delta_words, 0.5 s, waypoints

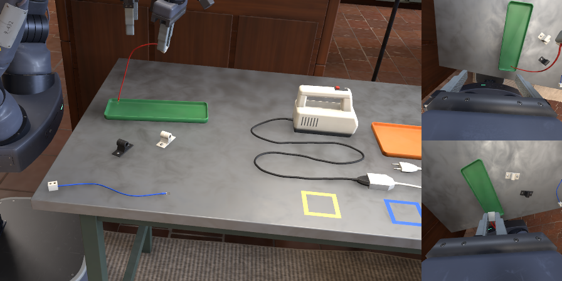R -91 429 1059, -17 98 8, -30 2 -95, 14. L -189 424 1188, 0 100 0, 5 0 -100, 110. Camera 656, 4 56 83, 100 -7 0

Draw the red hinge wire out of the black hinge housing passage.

R right 0 close 14 L tipaway 0
